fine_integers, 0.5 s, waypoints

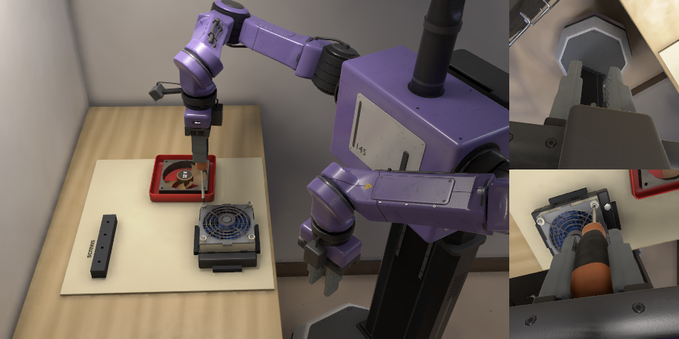R 427 -226 231, 2 -1 -100, -53 -85 0, 30. L 371 155 184, 0 0 -100, 24 -97 0, 26. Camera 793 625 948, -39 -66 -64, -87 49 2
42713,-22590,23145,30149,-8574,323,2970,37098,15511,18362,31183,3763,25,2603

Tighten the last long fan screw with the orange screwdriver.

42767,-22610,22414,31153,-3717,313,2023,37097,15541,18348,31179,3790,24,2603
